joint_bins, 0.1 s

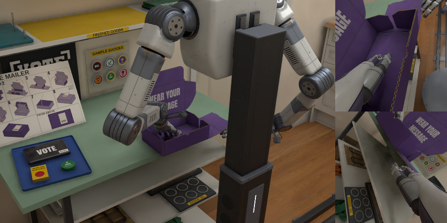R joints -41 14 9 75 121 -46 -147, 160 -272 755, 37 12 -92, 62 71 34, 29, tips 56 104 74, 26 143 96, 4 153 102, -18 145 97, -40 123 85. L joints -5 34 -54 106 19 -49 8, 246 73 831, -22 6 -97, -65 74 19, 30, tips 55 -104 74, 26 -143 96, 5 -155 101, -17 -143 99, -40 -123 85. Torso joints 927. Base. Camera -900 934 1766, 71 -53 -47, -59 -80 0

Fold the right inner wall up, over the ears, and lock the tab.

126 135 125 137 123 130 139 77 128 128 128 128 128 128 128 128 128 128 128 128 128 128 128 128 128 128 128 128 128 128 42 128 128 128 128 128 128 128 129 128 128 128 128 128 128 128 128 128 128 128
